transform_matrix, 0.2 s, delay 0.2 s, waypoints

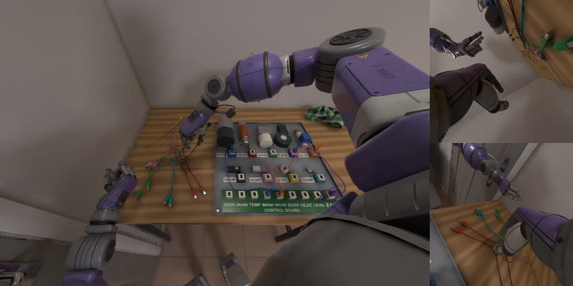R 438 -127 991, 0 4 -100, 0 100 4, 13, tips 15 27 124, 15 67 125, 6 44 74, -10 40 66. L 457 137 1000, 98 21 4, -21 98 -5, 12, tips 15 -27 124, 15 -66 125, 6 -43 74, -10 -40 66. Base. Head -28 50. Camera 97 -36 1409, 57 -30 -76, -47 -88 0
right matrix: -1.000 0.000 0.004 0.438 0.001 0.999 0.041 -0.127 -0.004 0.041 -0.999 0.991; gripper: 0.013; thumb: 0.015 0.027 0.124; index: 0.015 0.067 0.125; middle: 0.006 0.044 0.074; ring: -0.010 0.040 0.066
left matrix: 0.052 -0.213 0.976 0.457 -0.042 0.976 0.215 0.137 -0.998 -0.053 0.042 1.000; gripper: 0.012; thumb: 0.015 -0.027 0.124; index: 0.015 -0.066 0.125; middle: 0.006 -0.043 0.074; ring: -0.010 -0.040 0.066
base: 0.000 0.000 0.000
head: -0.488 0.871

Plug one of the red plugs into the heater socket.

right matrix: -0.929 0.015 -0.369 0.416 -0.004 0.999 0.050 -0.104 0.369 0.048 -0.928 0.961; middle: 0.006 0.043 0.074
left matrix: 0.052 -0.213 0.976 0.458 -0.043 0.976 0.215 0.137 -0.998 -0.053 0.041 1.000; index: 0.015 -0.066 0.126; middle: 0.006 -0.042 0.073
